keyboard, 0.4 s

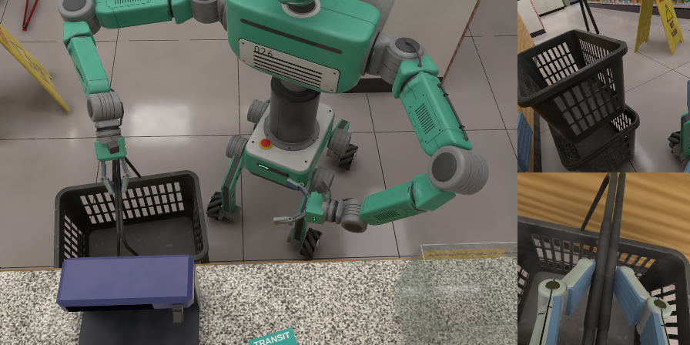R -347 1213 731, 13 66 -74, -98 0 -18, 19. L 90 1316 760, -94 15 29, 30 5 95, 116. Base. Camera 1888, 2 84 54, 100 -2 0

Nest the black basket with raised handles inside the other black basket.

R> a4 f47 s6 x17
